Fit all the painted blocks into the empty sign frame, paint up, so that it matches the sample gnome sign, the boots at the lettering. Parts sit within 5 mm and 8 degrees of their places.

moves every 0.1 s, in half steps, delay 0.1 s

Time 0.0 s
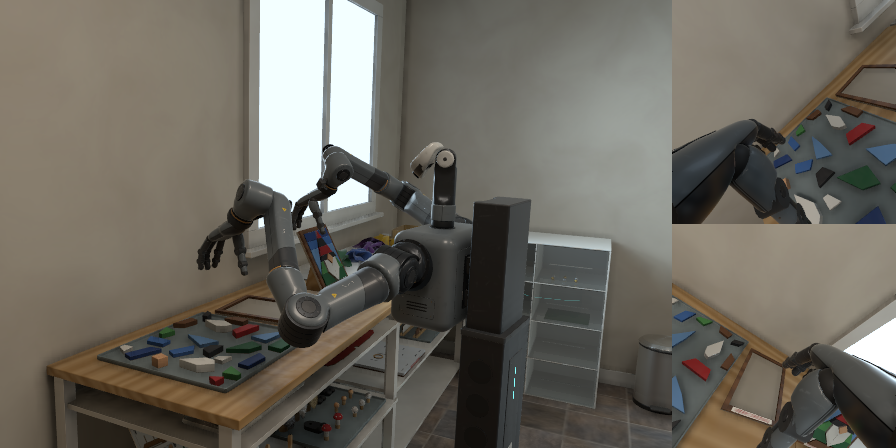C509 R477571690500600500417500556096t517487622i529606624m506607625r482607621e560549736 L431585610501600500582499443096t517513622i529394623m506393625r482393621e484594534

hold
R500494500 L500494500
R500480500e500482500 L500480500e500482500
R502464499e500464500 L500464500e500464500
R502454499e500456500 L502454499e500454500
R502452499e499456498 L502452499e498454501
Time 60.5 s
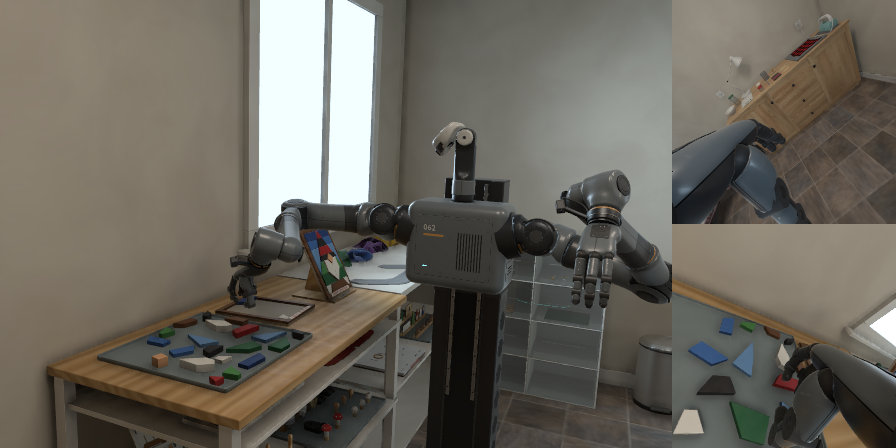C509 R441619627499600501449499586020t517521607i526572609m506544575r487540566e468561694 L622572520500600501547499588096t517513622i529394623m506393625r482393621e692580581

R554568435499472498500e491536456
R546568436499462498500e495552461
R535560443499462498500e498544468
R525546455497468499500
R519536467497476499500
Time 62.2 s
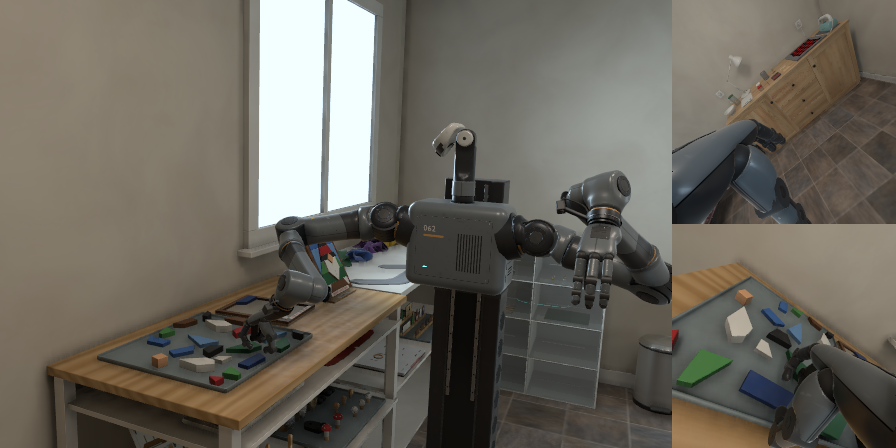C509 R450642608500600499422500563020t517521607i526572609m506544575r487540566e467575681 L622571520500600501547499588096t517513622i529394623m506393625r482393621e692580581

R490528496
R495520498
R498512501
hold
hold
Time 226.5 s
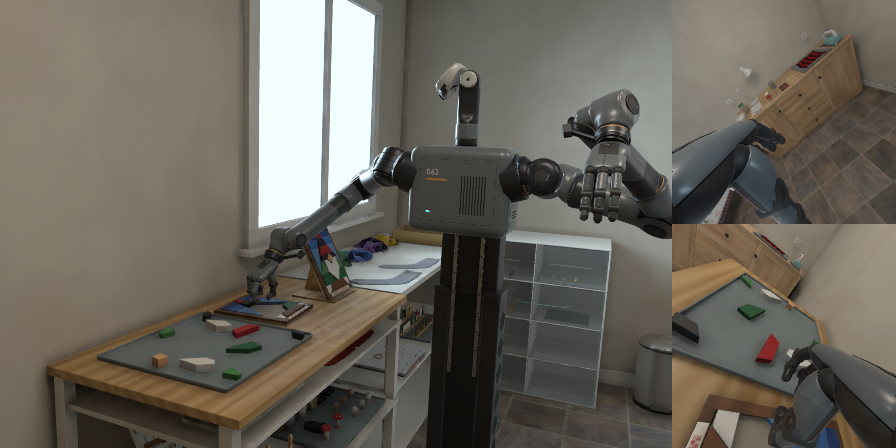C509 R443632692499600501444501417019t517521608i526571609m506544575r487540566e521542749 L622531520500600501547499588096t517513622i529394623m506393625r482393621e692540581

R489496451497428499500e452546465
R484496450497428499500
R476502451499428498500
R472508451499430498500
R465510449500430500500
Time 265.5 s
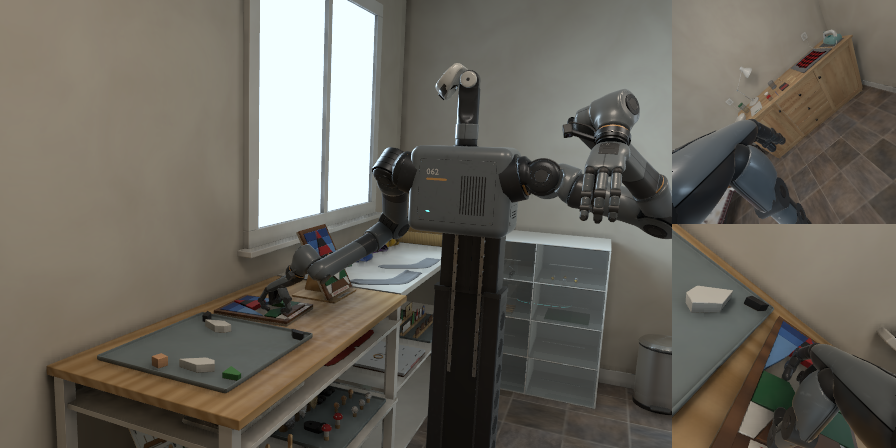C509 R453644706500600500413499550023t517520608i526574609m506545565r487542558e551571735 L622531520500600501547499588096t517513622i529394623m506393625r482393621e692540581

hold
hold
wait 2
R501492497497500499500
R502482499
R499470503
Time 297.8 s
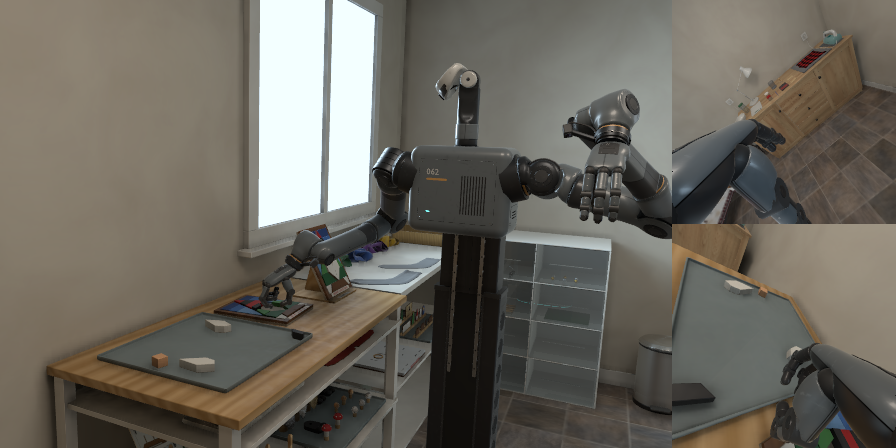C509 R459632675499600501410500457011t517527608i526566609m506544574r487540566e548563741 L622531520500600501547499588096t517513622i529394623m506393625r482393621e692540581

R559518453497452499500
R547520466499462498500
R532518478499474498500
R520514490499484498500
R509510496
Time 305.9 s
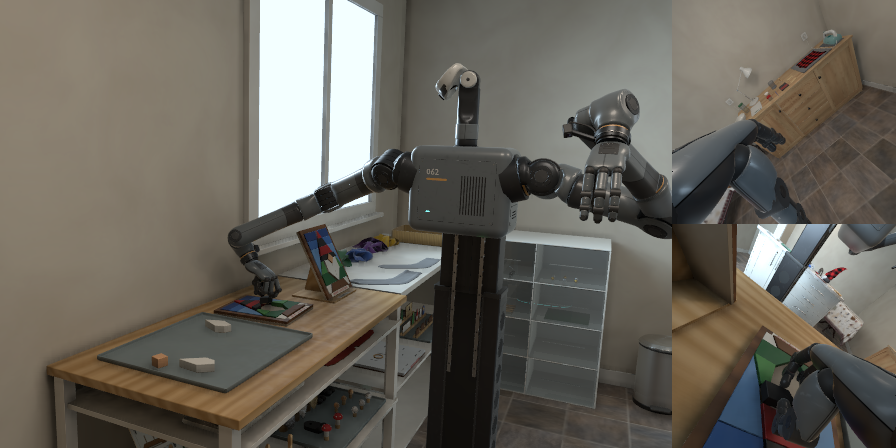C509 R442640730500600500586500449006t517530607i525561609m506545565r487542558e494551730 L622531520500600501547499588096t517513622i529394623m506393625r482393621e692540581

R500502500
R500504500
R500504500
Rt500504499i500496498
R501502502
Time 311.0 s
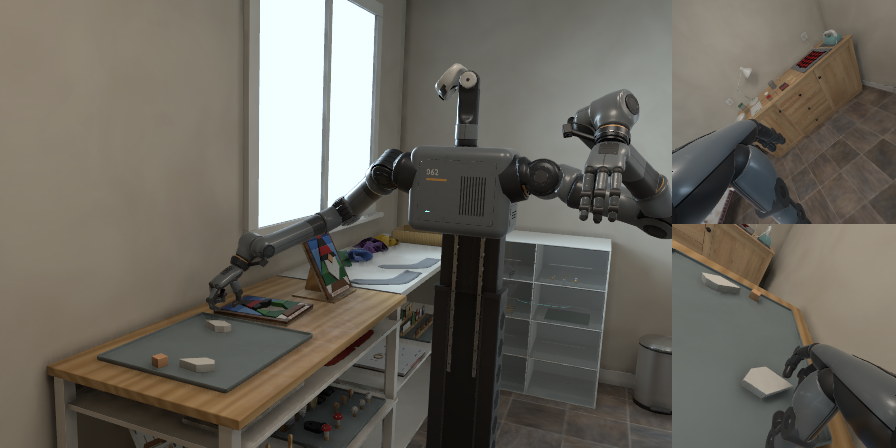C509 R413635680500600499416500446028t517516608i527578609m506544575r487540566e509563733 L622531520500600501547499588096t517513622i529394623m506393625r482393621e692540581

R490510496
R495504498501502502500
hold
R500500500
hold
hold
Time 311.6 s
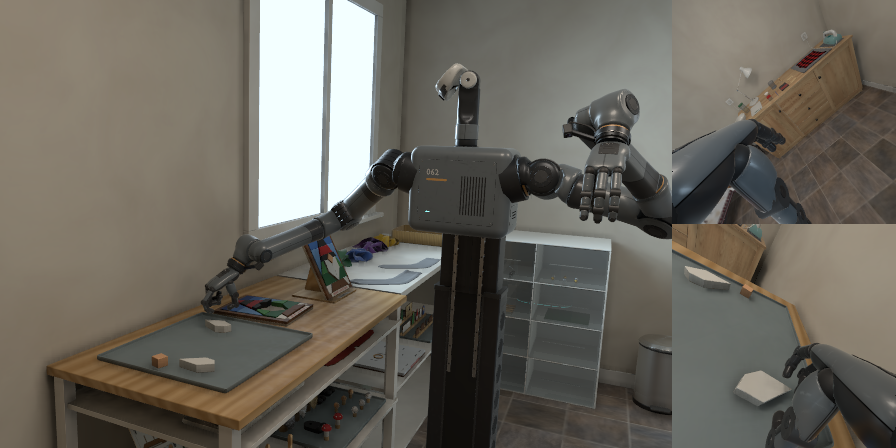C509 R412636679500600500414500449028t517516608i527578609m506544575r487540566e509565731 L622531520500600501547499588096t517513622i529394623m506393625r482393621e692540581

R500504494
R497510488500502500500
R496518480502504499500
R497524471502504499500
R499528477
R499530487500502500500
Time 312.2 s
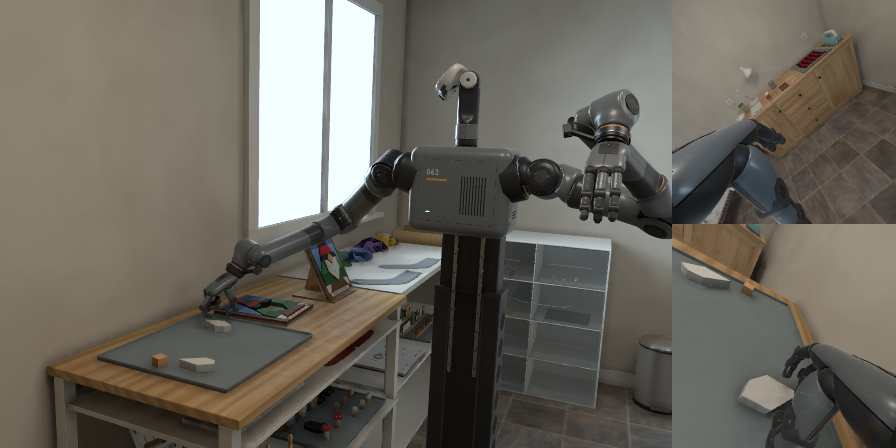C509 R411641674500600501413501451028t517516608i527578609m506544575r487540566e508570726 L622531520500600501547499588096t517513622i529394623m506393625r482393621e692540581

R499524496
R499512498
hold
R502502499
hold
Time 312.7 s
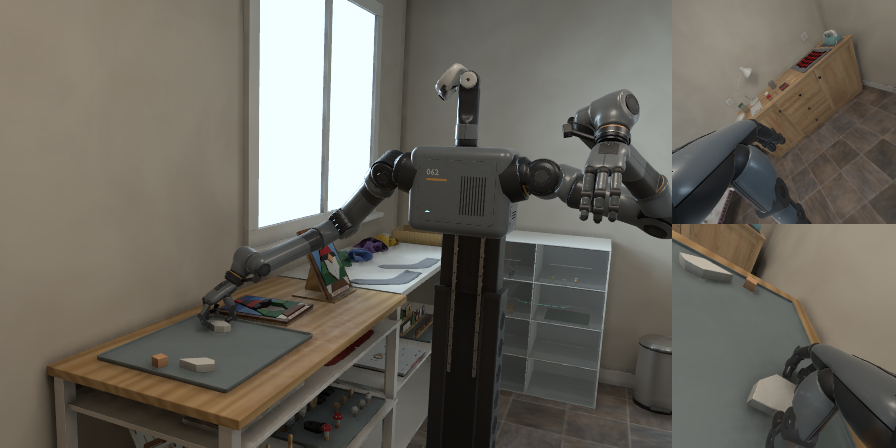C509 R411645673500600501413501451028t517515608i527578609m506544575r487540566e507571724 L622531520500600501547499588096t517513622i529394623m506393625r482393621e692540581

R500500500
Rt500503500i500498500
Rt500505500i500496500
hold
Rt500501500
Rt500501499i500498499
Rt501503499i500496498m500500497r500500497
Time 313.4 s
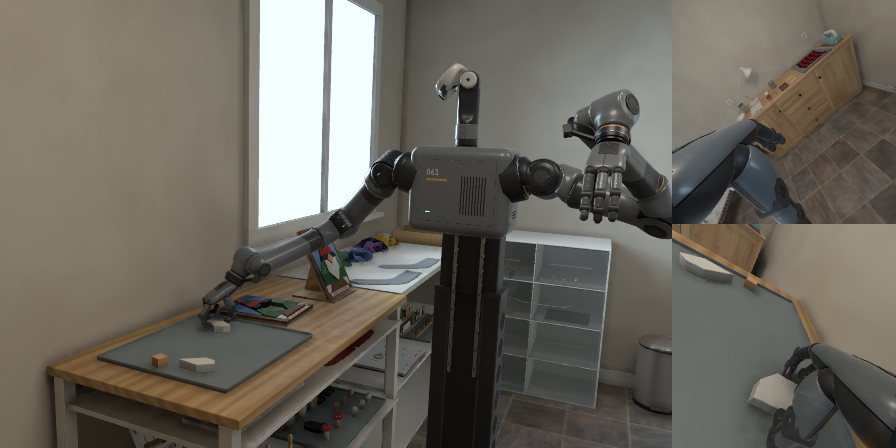C509 R411645673500600501413500451025t517518608i527575610m506544575r487540566e507571724 L622531520500600501547499588096t517513622i529394623m506393625r482393621e692540581

hold
Rt501504499i500496499m500500497r500500497
Rt500504499m500500497r500500497
Rm500500497r500500497
Rm500500497r500500497
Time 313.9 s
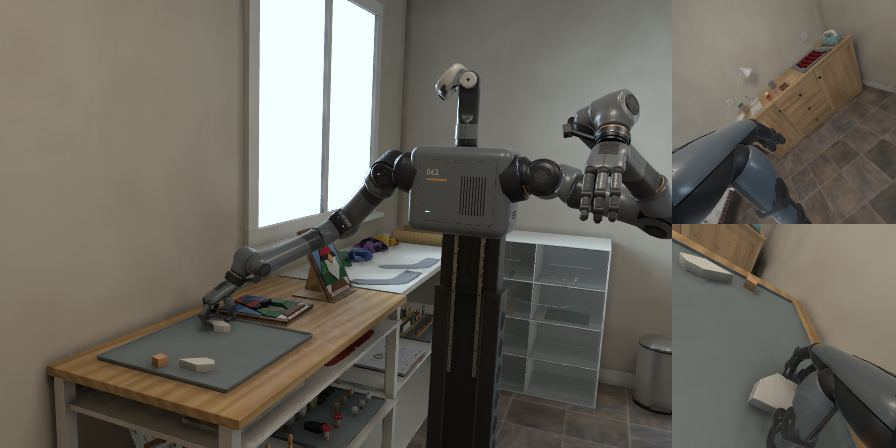C509 R411645673500600501413501451024t517519607i526574609m506544570r487540562e507571724 L622531520500600501547499588096t517513622i529394623m506393625r482393621e692540581

R500498500m500500497r500500497
R500490500498500501500
R501478502t501503500m500500497r500501498
R503458501498504501500
R509444501500510500500
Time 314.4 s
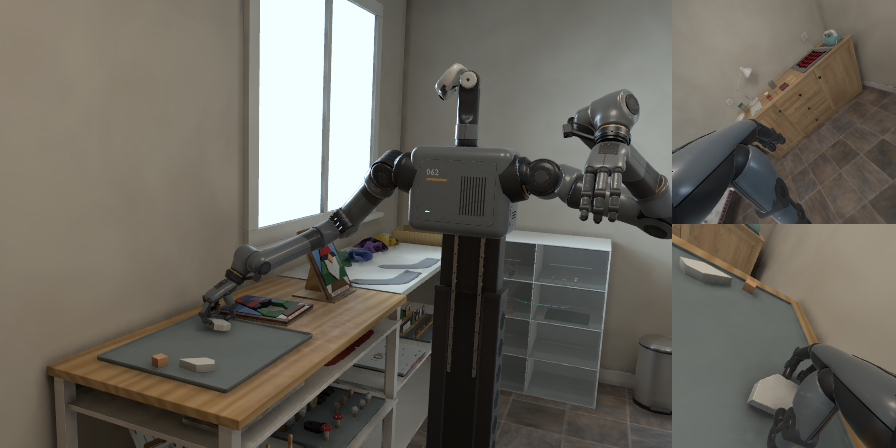C509 R411642673500600500413500452023t517519608i526574609m506544566r487541558e508570726 L622531520500600501547499588096t517513622i529394623m506393625r482393621e692540581

R526456505500532500500
R540474508500554500500
R546484514500568500500
R546486518500570500500
R545486525500572500500
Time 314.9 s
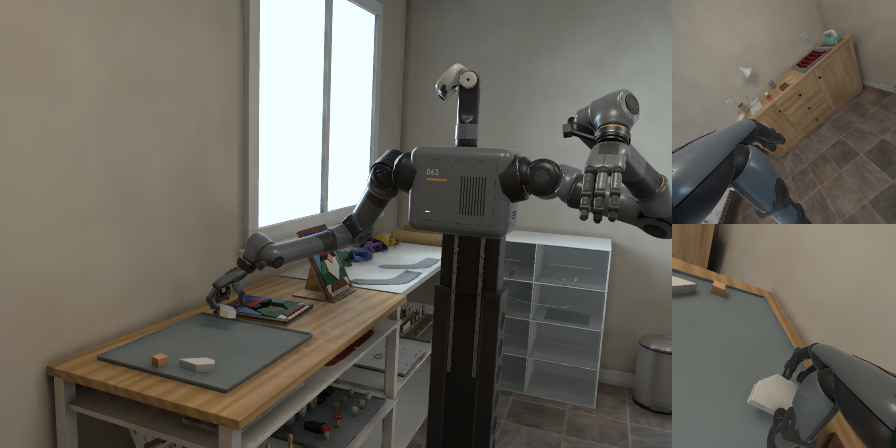C509 R420633676499600499400499493023t517519608i526574609m506544565r487541558e524580723 L622531520500600501547499588096t517513622i529394623m506393625r482393621e692540581

R540488531501572497500e541534462
R532490548501570497500e528524467
R524490559502570499500e519522467
R521492558502572499500t501504499i500496499m500501500r500501500e510522461
R520492550501572497500e500522457
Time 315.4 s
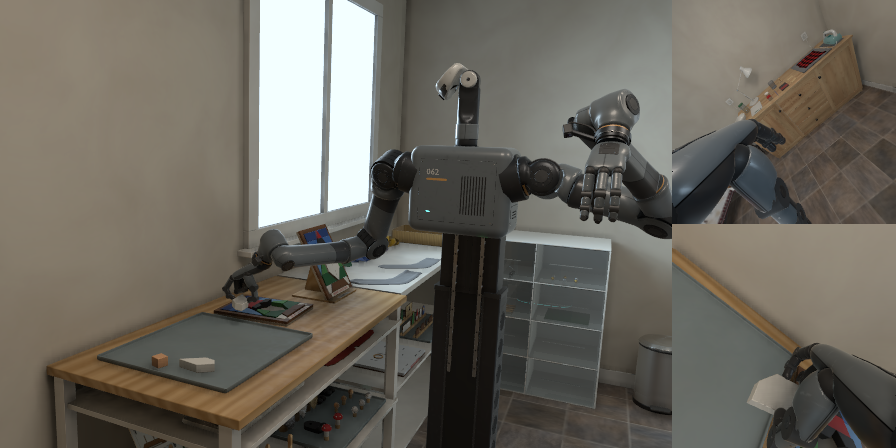C509 R429629688499600499417500556023t517519608i526574609m506544565r487541558e532587713 L622531520500600501547499588096t517513622i529394623m506393625r482393621e692540581

R521494541501572497500e490520452
R520496535501572497500e484518450
R521496530502572499500e479516448
R524498527502574499500e477514447
R524498523499574498500
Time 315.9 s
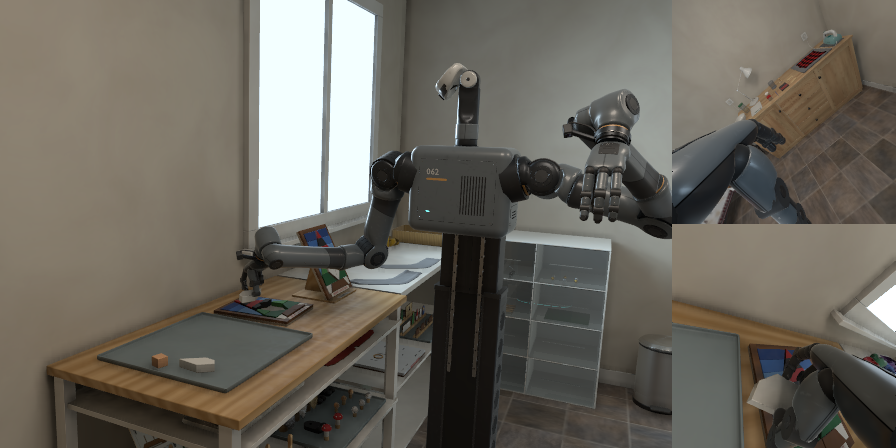C509 R435628698499600499465500594024t517519608i526573609m506545565r487542558e529591703 L622531520500600501547499588096t517513622i529394623m506393625r482393621e692540581

R524500523499572498500
R525500525501572497500e473508427
R526504528501570497500e474506392
R532516532499564498500e481502398
R535530533499552498500e489498435
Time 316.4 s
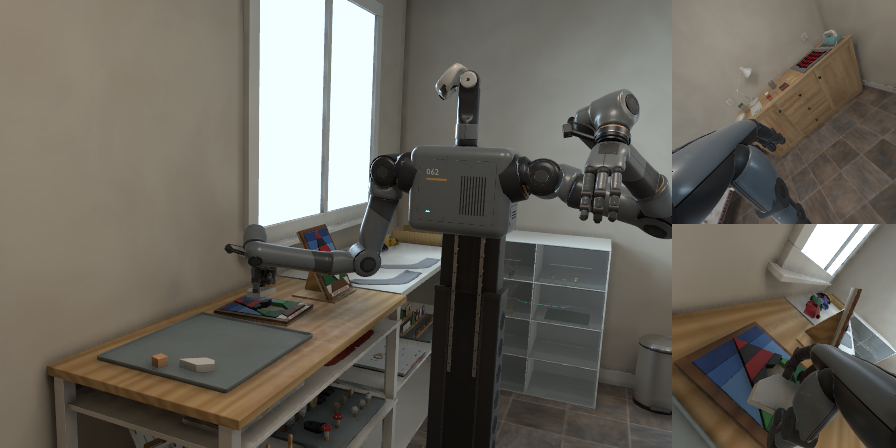C509 R443628706499600499538501593024t517519608i526573609m506545565r487542558e522594678 L622531520500600501547499588096t517513622i529394623m506393625r482393621e692540581

R530536533e504500477
R523540530
R513530521502498499500
R505520507502496499500
R502510499
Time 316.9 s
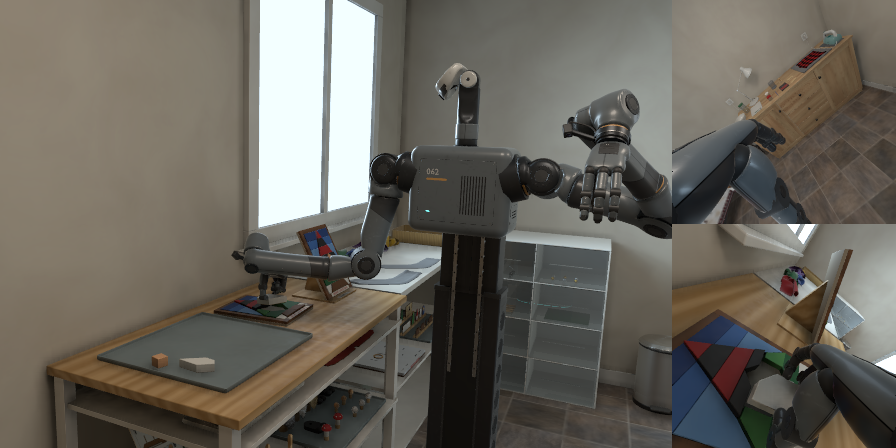C509 R449637713500600499552501585024t517519608i526573609m506545565r487542558e524594676 L622531520500600501547499588096t517513622i529394623m506393625r482393621e692540581

hold
hold
hold
hold
hold
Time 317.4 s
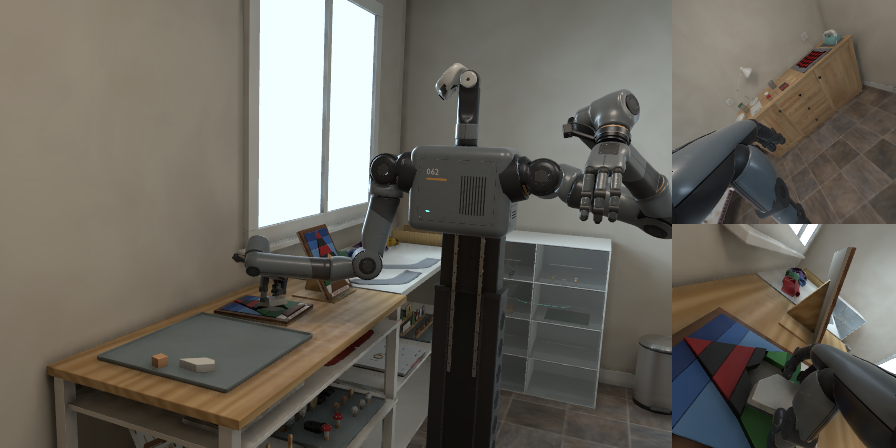C509 R450637713500600500551500586024t517519608i526573609m506545565r487542558e524594676 L622531520500600501547499588096t517513622i529394623m506393625r482393621e692540581

hold
hold
R504498500
R507500501
R505504502
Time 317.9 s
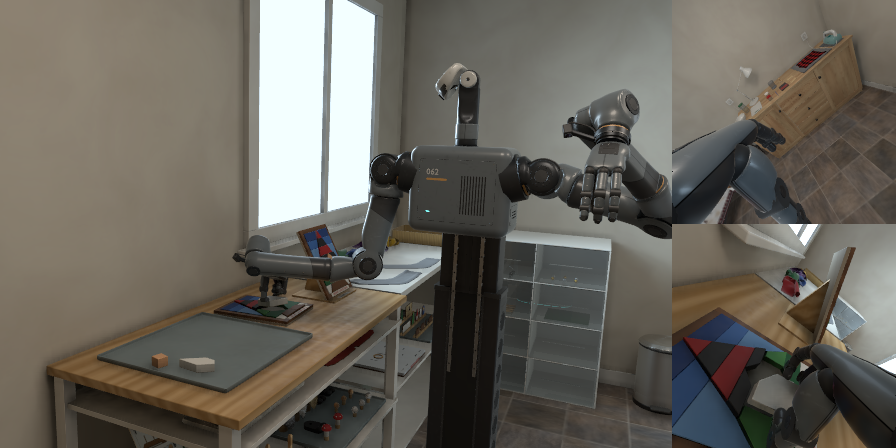C509 R450637713500600500551500586024t517519608i526573609m506545565r487542558e525594676 L622531520500600501547499588096t517513622i529394623m506393625r482393621e692540581

R503504501
R500506500
R500506500
R500506500
R500506500
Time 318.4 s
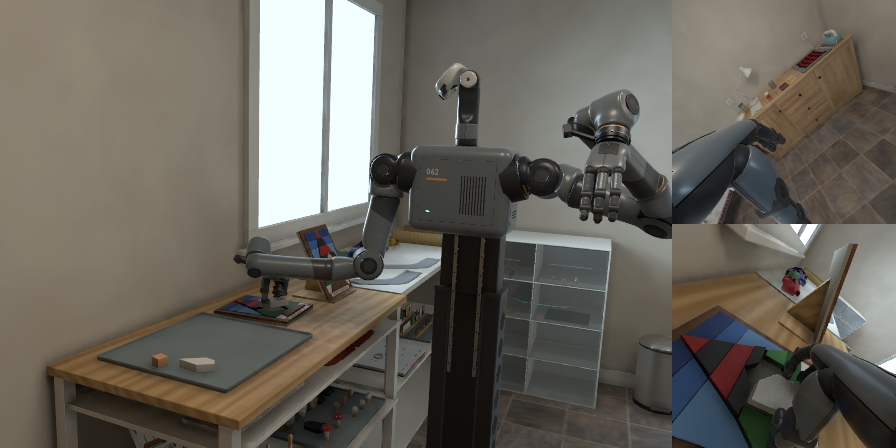C509 R450639713500600500551500586024t517519608i526573609m506545565r487542558e525595676 L622531520500600501547499588096t517513622i529394623m506393625r482393621e692540581

R500506500
R500504500
R498502501
R498502501
R498504501
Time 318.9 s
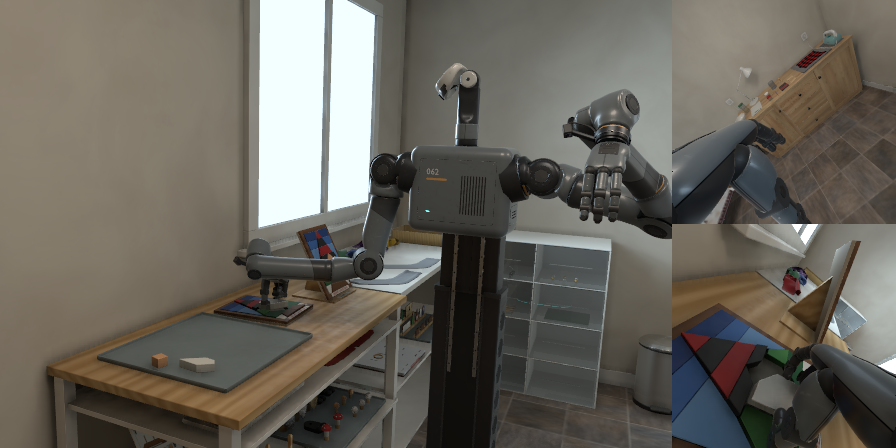C509 R450640714500600500551500586024t517519608i526573609m506545565r487542558e525594676 L622531520500600501547499588096t517513622i529394623m506393625r482393621e692540581

R500506500
R500506500t500505499i500497500
R500506500
R500504500
R500504500
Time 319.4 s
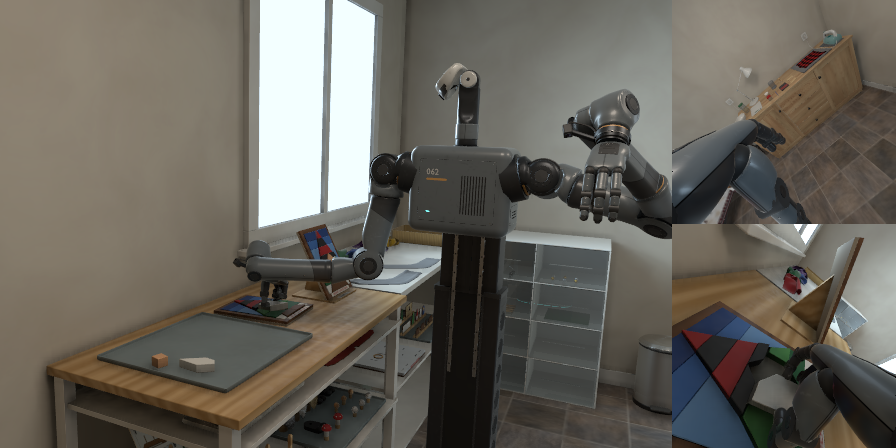C509 R450642714500600500551500586023t517519608i526574609m506545565r487542558e525594676 L622531520500600501547499588096t517513622i529394623m506393625r482393621e692540581

R500504500
R500506500
R500506500
R502506499
R503506501
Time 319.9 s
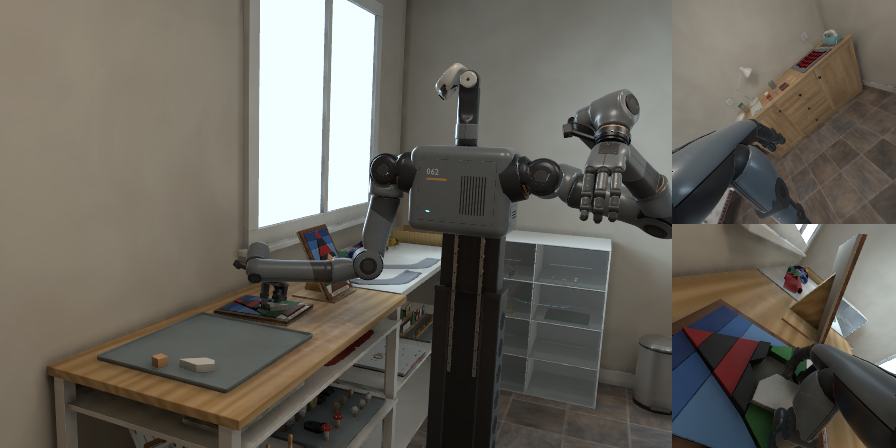C509 R450643714500600500551500586023t517519608i526574609m506545565r487542558e525595676 L622531520500600501547499588096t517513622i529394623m506393625r482393621e692540581

R503506501
R501504497
R500502496
hold
hold
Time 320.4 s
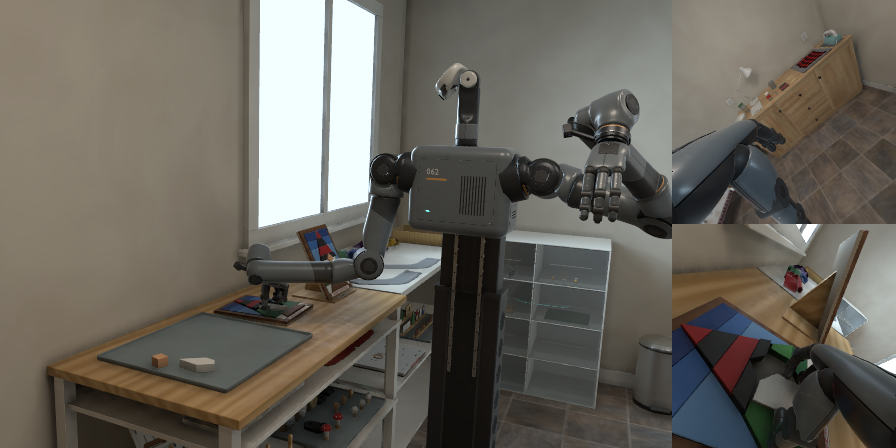C509 R450644713500600500551500586023t517520608i526574609m506545565r487542558e526595676 L622531520500600501547499588096t517513622i529394623m506393625r482393621e692540581

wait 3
Rt500502499i500498499
Rt500499500i500499500
Ri500501500
Rt500498500i500502500
Rt500497500i500502500
hold
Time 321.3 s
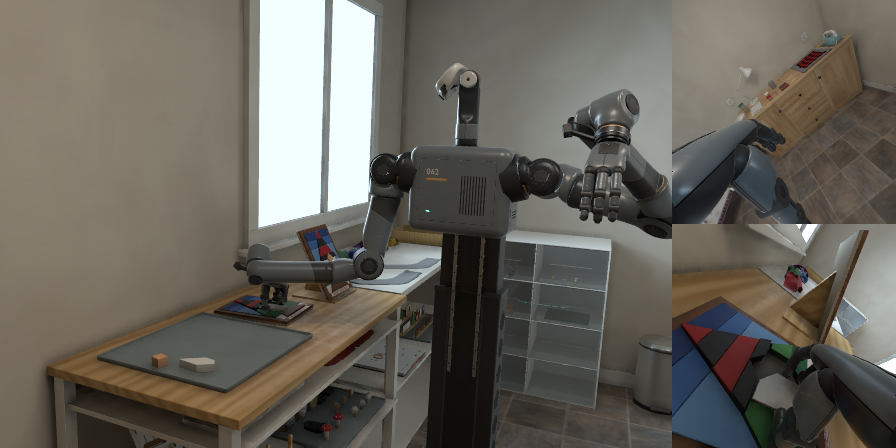C509 R450644713500600500551500586025t517519608i527576609m506545565r487542558e526595676 L622531520500600501547499588096t517513622i529394623m506393625r482393621e692540581

Ri500501500
hold
hold
Rm500500501r500500501
Ri500499500m500499505r500499504
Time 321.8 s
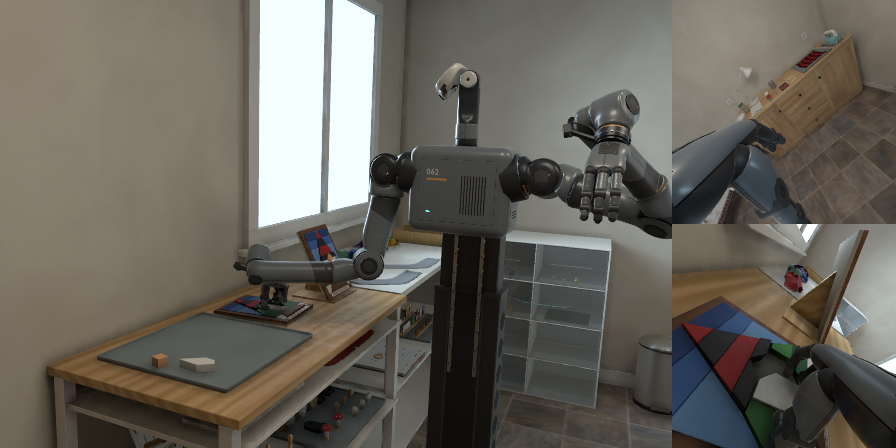C509 R450644713500600500551500586028t517517608i527578609m506545565r487542558e526595676 L622531520500600501547499588096t517513622i529394623m506393625r482393621e692540581

Rm500499507r500498506
Rm500499507r500498506
R500494500t500499500i500500499m500500504
R500484500r500500502
R492476497502490499500i500501500
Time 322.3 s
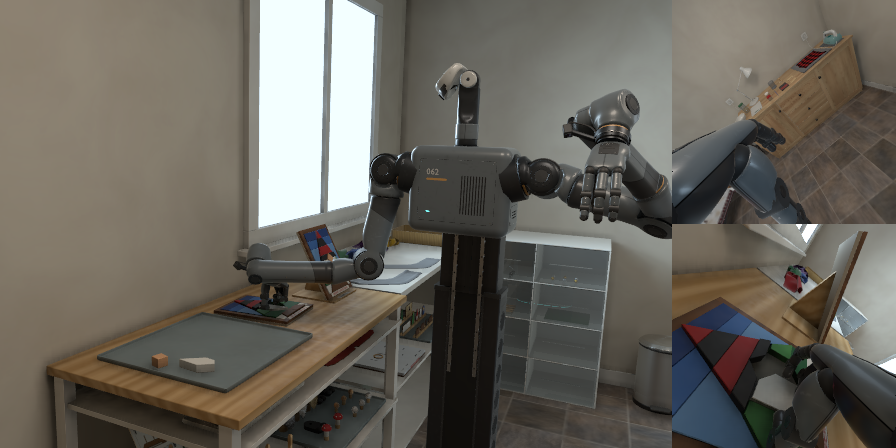C509 R450643713500600500551500586028t517516608i527577609m506543573r487540565e526595676 L622531520500600501547499588096t517513622i529394623m506393625r482393621e692540581

R477474492502476499500m500500501r500500501
R462478485500460500500t501499500r500500501
R450482477500446500500m500500501
R443484471500436500500
R444484467500432500500
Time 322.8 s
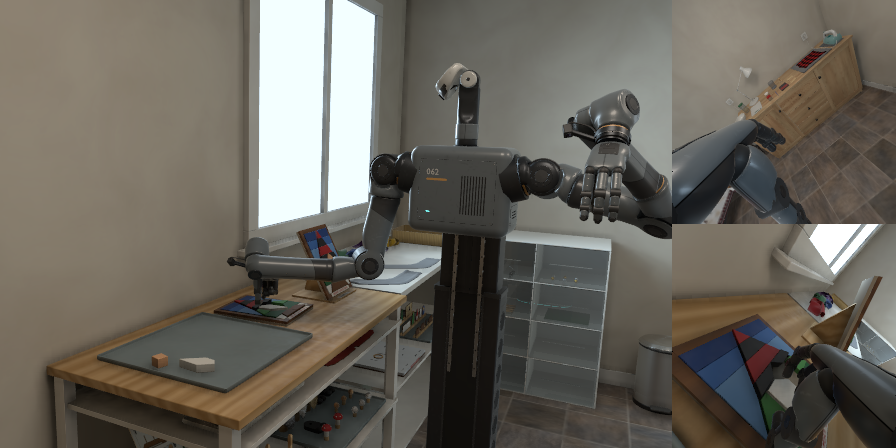C509 R439637708501600500512500599029t517515608i527578609m506544574r487540566e526595680 L622531520500600501547499588096t517513622i529394623m506393625r482393621e692540581

R446484461500430500500e507500534
R449484458501428502500
R452486455499430503500
R455490453498430501500e503496546
R458494450498428501500e497488572
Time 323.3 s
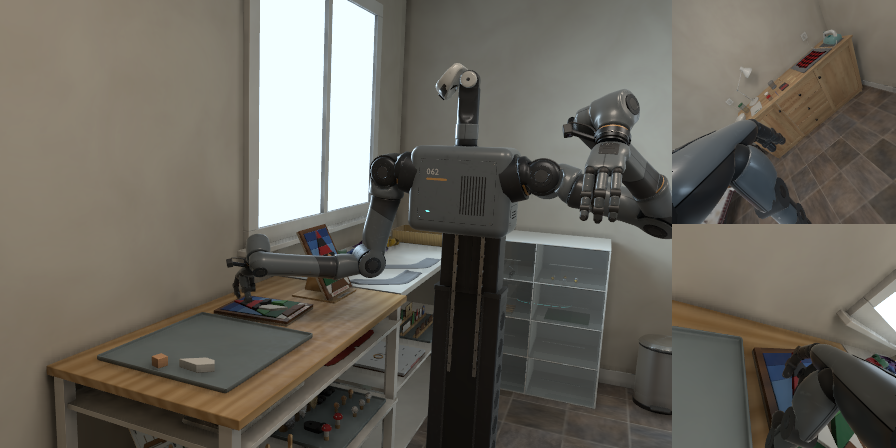C509 R425633697501600501448500585029t518515608i527578609m506544574r487540566e526594690 L622531520500600501547499588096t517513622i529394623m506393625r482393621e692540581

R466496447498430501500e495486569
R470498445498428501500
R473498444498428501500
R477496442498430501500
R481496441498430501500
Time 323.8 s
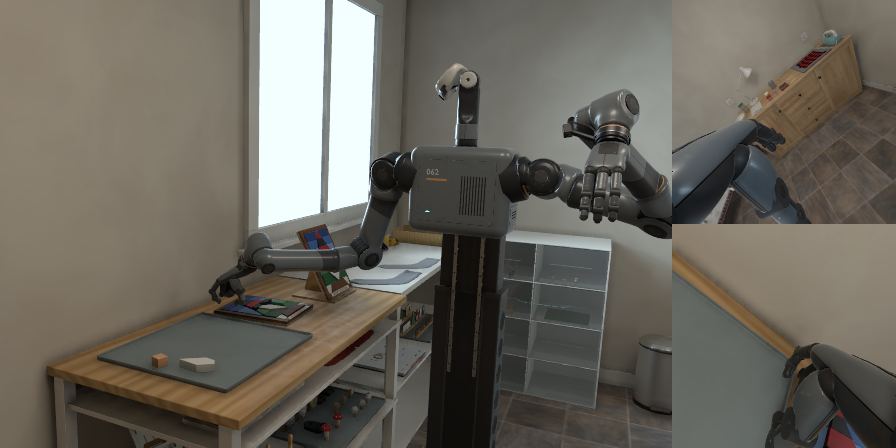C509 R417632682500600501406500535029t518515608i527578609m506544574r487540566e524591703 L622531520500600501547499588096t517513622i529394623m506393625r482393621e692540581

R484496439498428501500
R489498440497428499500
R493498440497430499500e467470541
R498496441498430501500
R504498440497430499500
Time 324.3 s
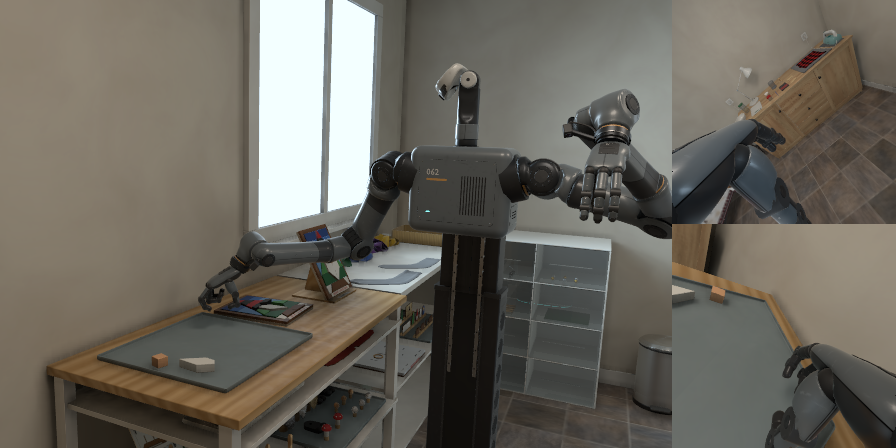C509 R414632665500600501405500468029t518515608i527578609m506544574r487540566e516584713 L622531520500600501547499588096t517513622i529394623m506393625r482393621e692540581

R509500441497428499500
R511502442497428499500
R516506442497430499500
R520508442497430499500
R523508444497428499500
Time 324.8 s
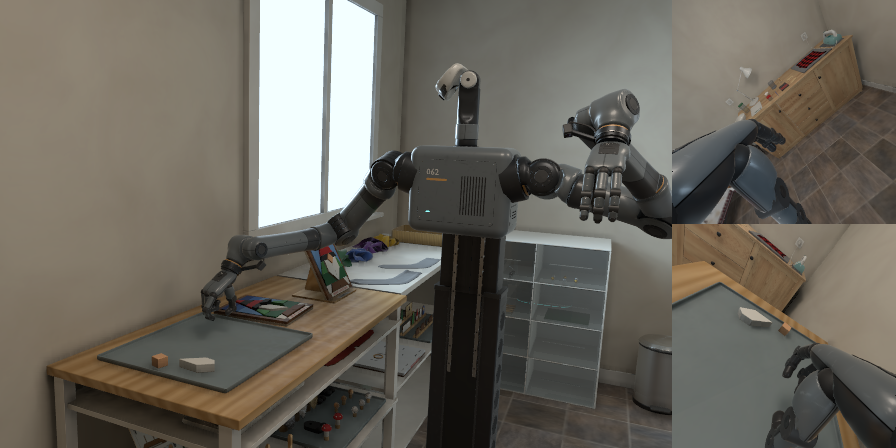C509 R418633649500600501446501416029t518515608i527578609m506544574r487540566e503574717 L622531520500600501547499588096t517513622i529394623m506393625r482393621e692540581

R526508447497432499500
R526506453499438498500
R526504462499446498500
R522506470497458499500
R516508481500472500500
